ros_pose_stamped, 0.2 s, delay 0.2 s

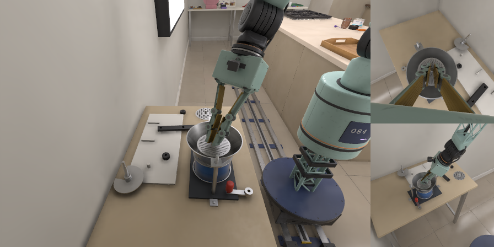R 379 -661 151, 40 -32 -86, -61 -79 0, 11. Camera 810 -715 527, -80 -6 -60, -6 100 -2
pose: {position: {x: 0.3793, y: -0.6606, z: 0.1512}, orientation: {x: 0.912, y: -0.312, z: 0.250, w: 0.088}}
gripper: {position: 0.0106}

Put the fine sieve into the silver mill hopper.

pose: {position: {x: 0.3787, y: -0.6600, z: 0.1434}, orientation: {x: 0.911, y: -0.316, z: 0.249, w: 0.088}}
gripper: {position: 0.0000}
